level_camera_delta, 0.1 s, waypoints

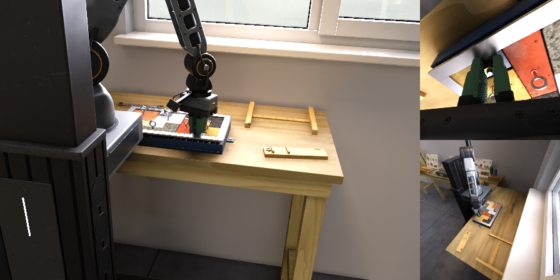R -18 436 1047, 0 100 1, -86 -1 51, 12. Base. Camera 497, 2 41 91, 100 -4 0

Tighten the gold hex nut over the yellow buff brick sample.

R501499500500527500510 B500500500
